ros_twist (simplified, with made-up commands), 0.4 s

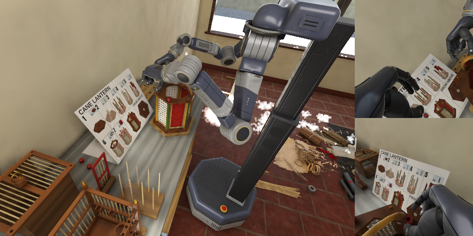R 496 174 254, -35 49 -80, 81 58 0, 18, tips 15 24 125, 15 70 125, 6 43 74, -10 40 66, -21 39 59. L 402 369 336, 37 -8 -93, -91 19 -38, 30, tips 15 -24 125, 24 -69 125, 7 -69 125, -10 -40 66, -21 -39 60. Base. Camera -5 890 735, 36 -67 -65, -84 -53 9

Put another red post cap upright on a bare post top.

right_twist: {linear: {x: -0.010, y: 0.014, z: -0.051}, angular: {x: 0.00, y: 0.00, z: 0.00}}
right_gripper: {position: 0.019}
right_thumb: {thumb_x: 0.000, thumb_y: 0.000, thumb_z: 0.000}
right_index: {index_x: 0.000, index_y: 0.000, index_z: 0.000}
right_middle: {middle_x: 0.000, middle_y: 0.000, middle_z: 0.000}
right_ring: {ring_x: 0.000, ring_y: 0.000, ring_z: 0.000}
right_little: {little_x: 0.000, little_y: 0.000, little_z: 0.000}
left_twist: {linear: {x: 0.000, y: 0.000, z: 0.000}, angular: {x: 0.00, y: 0.00, z: 0.00}}
left_gripper: {position: 0.030}
left_thumb: {thumb_x: 0.000, thumb_y: 0.000, thumb_z: 0.000}
left_index: {index_x: 0.000, index_y: 0.000, index_z: 0.000}
left_middle: {middle_x: 0.000, middle_y: 0.000, middle_z: 0.000}
left_ring: {ring_x: 0.000, ring_y: 0.000, ring_z: 0.000}
left_little: {little_x: 0.000, little_y: 0.000, little_z: 0.000}
cmd_vel: {linear: {x: 0.000, y: 0.000}, angular: {z: 0.000}}
